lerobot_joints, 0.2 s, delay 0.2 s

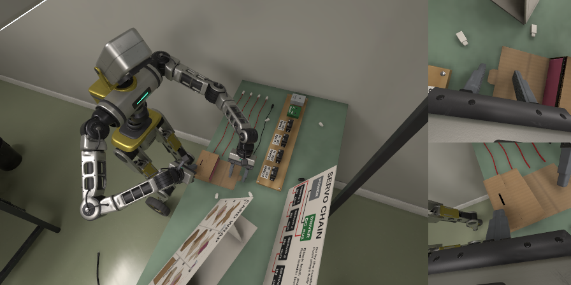R joints 39 52 -44 116 -86 65 -40, 395 -93 61, 6 74 -67, 100 -7 1, 0. L joints 73 5 -68 45 -92 74 -47, 580 -33 25, 1 -50 -86, -99 -14 7, 52. Torso joints 430. Base. Camera 788 -470 1015, -33 46 -83, 87 49 -7
{"right_j1.pos": 39.2, "right_j2.pos": 51.7, "right_j3.pos": -44.3, "right_j4.pos": 115.9, "right_j5.pos": -86.4, "right_j6.pos": 65.2, "right_j7.pos": -40.5, "right_grip.pos": 0, "left_j1.pos": 72.9, "left_j2.pos": 4.9, "left_j3.pos": -67.7, "left_j4.pos": 45.4, "left_j5.pos": -92.1, "left_j6.pos": 74.0, "left_j7.pos": -47.4, "left_grip.pos": 47, "t1.pos": 430.4, "forward.pos": 0.0, "left.pos": 0.0, "turn_left.pos": 0.0}

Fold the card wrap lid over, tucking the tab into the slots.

{"right_j1.pos": 39.2, "right_j2.pos": 51.2, "right_j3.pos": -45.1, "right_j4.pos": 115.2, "right_j5.pos": -87.3, "right_j6.pos": 65.8, "right_j7.pos": -40.5, "right_grip.pos": 0, "left_j1.pos": 72.1, "left_j2.pos": 5.8, "left_j3.pos": -67.6, "left_j4.pos": 46.2, "left_j5.pos": -91.7, "left_j6.pos": 74.3, "left_j7.pos": -47.6, "left_grip.pos": 47, "t1.pos": 429.9, "forward.pos": 0.0, "left.pos": 0.0, "turn_left.pos": 0.0}
